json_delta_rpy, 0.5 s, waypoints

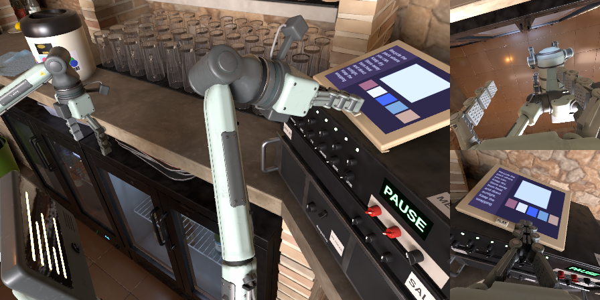R 502 -400 291, 76 -51 -41, -54 -84 5, 0. L 356 215 55, 0 0 -100, 0 -100 0, 116. Camera 34 -506 550, 62 49 -61, 58 -81 -6

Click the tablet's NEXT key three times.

{"right": {"position": {"x": 1.3, "y": -1.3, "z": -5.4}, "rotation": {"roll": 0.0, "pitch": 0.1, "yaw": 0.0}}, "left": {"position": {"x": 0.0, "y": 0.0, "z": 0.1}}}
